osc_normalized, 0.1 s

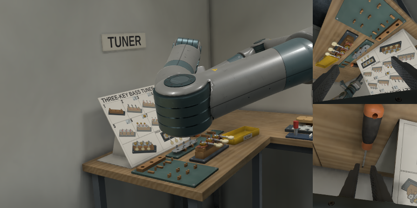R 769 -338 63, 59 -5 -80, 9 100 0, 26. L 522 126 249, 34 -59 -73, 82 57 -7, 128. Base. Camera 67 1153 475, 47 -86 -19, -88 -46 -6

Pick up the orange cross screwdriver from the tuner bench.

[-0.013, -0.001, -0.056, 0.000, 0.000, 0.000, 0.59, 0.000, 0.000, 0.000, 0.000, 0.000, 0.000, -1.00, 0.000, 0.000, 0.000]
